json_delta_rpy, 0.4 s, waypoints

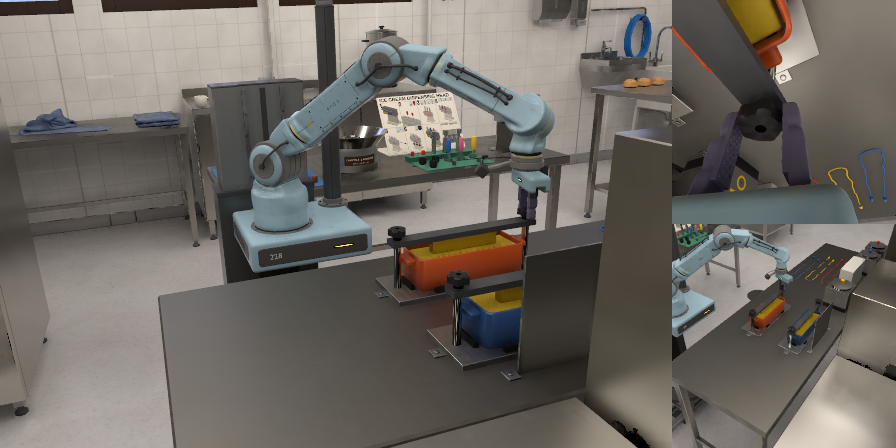R 513 434 136, 0 0 -100, -97 23 0, 35. Base. Camera 1532 -318 533, -90 29 -33, 32 95 -4

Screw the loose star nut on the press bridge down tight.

{"arm": {"position": {"x": 9.2, "y": 10.4, "z": -1.1}, "rotation": {"roll": -0.2, "pitch": 0.5, "yaw": -51.3}, "grip": 0.00}, "base": {"forward": 0.0, "left": -0.1, "turn_left": 0.0}}
